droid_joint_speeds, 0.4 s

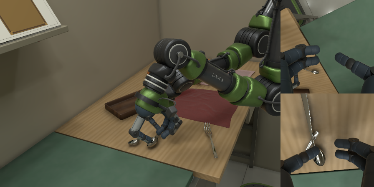R joints -61 33 57 -36 -72 -112, 432 283 36, 0 0 -100, -100 1 0, 26, tips 0 -22 130, 12 21 130, -12 21 130. L joints 43 -3 129 -12 -88 -165, 344 502 170, 0 0 -100, 47 88 0, 26, tips 0 22 130, 12 -21 130, -12 -21 130. Torso joints 656. Base. Camera 37 1024 593, 49 -76 -42, -86 -50 -10

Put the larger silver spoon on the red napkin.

[0.12, 0.14, -0.23, -0.02, 0.11, -0.01, 0.79, 0.000, 0.000, 0.000, 0.000, 0.000, 0.000, 0.000, 0.000, 0.000, 0.00, 0.00, 0.00, 0.00, 0.00, 0.00, 0.79, 0.000, 0.000, 0.000, 0.000, 0.000, 0.000, 0.000, 0.000, 0.000, 0.000, 0.000, 0.000, 0.000]
